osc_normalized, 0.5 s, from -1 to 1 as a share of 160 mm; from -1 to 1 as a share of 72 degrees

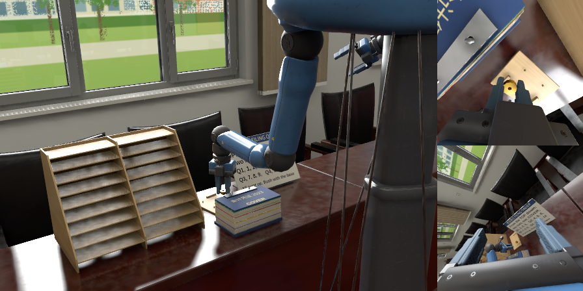R 589 -87 1291, 49 70 -51, 25 -68 -69, 94. L 429 423 845, 0 0 -100, 38 93 0, 25. Base. Camera -1108 517 1509, 95 -5 -30, -6 -100 -3

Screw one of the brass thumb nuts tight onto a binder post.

[0.003, 0.001, 0.054, 0.000, 0.000, 0.000, -1.00, -0.004, -0.002, 0.059, 0.000, 0.000, 0.000, 0.59, 0.000, 0.000, 0.000]
